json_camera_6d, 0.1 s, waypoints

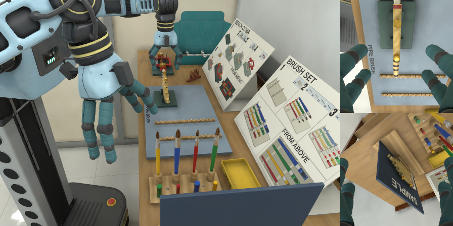R -78 26 446, 24 82 52, 46 -57 68, 112, tips 19 -66 131, 19 66 131, -19 66 131, -19 -66 131. L -17 -186 969, -1 82 57, 99 -6 10, 69, tips 19 43 131, 19 -42 131, -19 -42 131, -19 43 131. Base. Camera 583, 2 -82 -57
{"right": {"position": [-0.078, 0.026, 0.446], "rotation": [-0.855, -0.078, 0.513, 0.460, -0.571, 0.680], "gripper": 0.112, "thumb": [0.019, -0.066, 0.131], "index": [0.019, 0.066, 0.131], "middle": [-0.019, 0.066, 0.131], "ring": [-0.019, -0.066, 0.131]}, "left": {"position": [-0.017, -0.186, 0.969], "rotation": [-0.111, -0.568, 0.815, 0.994, -0.055, 0.097], "gripper": 0.069, "thumb": [0.019, 0.043, 0.131], "index": [0.019, -0.042, 0.131], "middle": [-0.019, -0.042, 0.131], "ring": [-0.019, 0.043, 0.131]}, "base": [0.000, 0.000, 0.000]}

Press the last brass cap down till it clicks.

{"right": {"position": [-0.078, 0.026, 0.446], "rotation": [-0.855, -0.077, 0.513, 0.460, -0.571, 0.680], "gripper": 0.112, "thumb": [0.019, -0.066, 0.131], "index": [0.019, 0.066, 0.131], "middle": [-0.019, 0.066, 0.131], "ring": [-0.019, -0.066, 0.131]}, "left": {"position": [-0.024, -0.229, 0.980], "rotation": [-0.098, -0.576, 0.812, 0.995, -0.042, 0.091], "gripper": 0.069, "thumb": [0.019, 0.043, 0.131], "index": [0.019, -0.042, 0.131], "middle": [-0.019, -0.042, 0.131], "ring": [-0.019, 0.042, 0.131]}, "base": [0.000, 0.000, 0.000]}
